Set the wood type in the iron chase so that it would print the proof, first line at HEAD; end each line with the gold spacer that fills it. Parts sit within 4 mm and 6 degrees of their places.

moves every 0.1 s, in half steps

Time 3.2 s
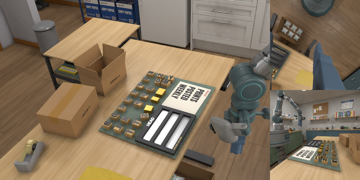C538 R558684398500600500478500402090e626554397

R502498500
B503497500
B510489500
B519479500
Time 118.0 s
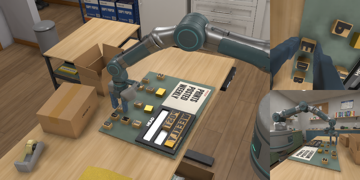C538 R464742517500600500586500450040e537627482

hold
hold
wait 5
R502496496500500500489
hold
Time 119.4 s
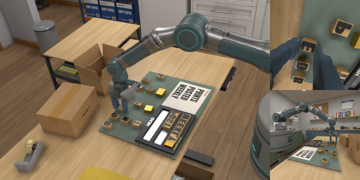C538 R463742517500600500586500450035e537627482

R502454498500500500490
R513442489
R531456474
R550476457
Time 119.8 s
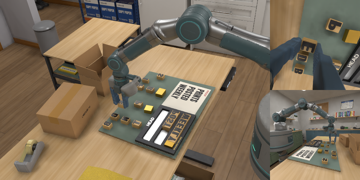C538 R466733515499600500586500450035e540617481

R565486442
R573490434
R574494432
R575498434
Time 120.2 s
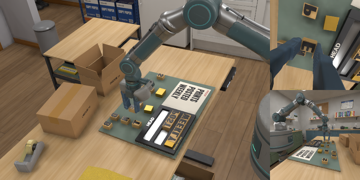C538 R479731504499600500586501450035e545601474

R575498436
R577498434
R577498434
R577498434
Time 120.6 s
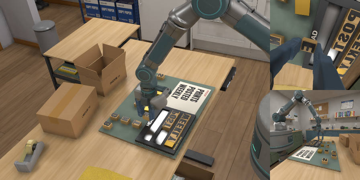C538 R496732488499600500586501450035e550591468

R575500434
R567506442
R552510455
R533510472
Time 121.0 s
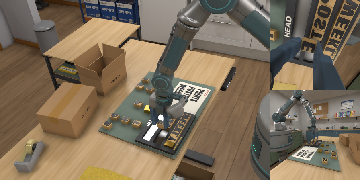C538 R509733477499600500586501450035e553585462

R515504487
hold
hold
hold
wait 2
